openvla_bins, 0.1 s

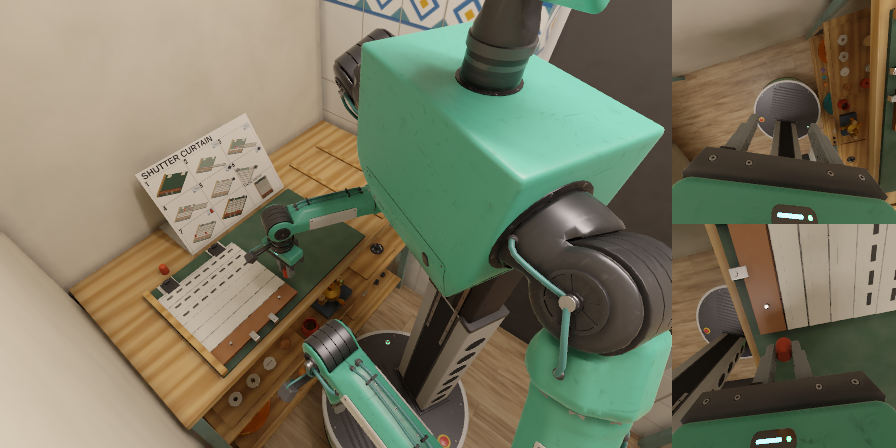R -142 133 1073, 1 65 76, -76 -49 43, 23. L -10 345 779, 0 66 75, -41 -68 60, 74. Base. Camera 980, 0 -66 -75

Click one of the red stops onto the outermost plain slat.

127 135 127 128 128 128 0 128 128 128 128 128 128 171 128 128 128
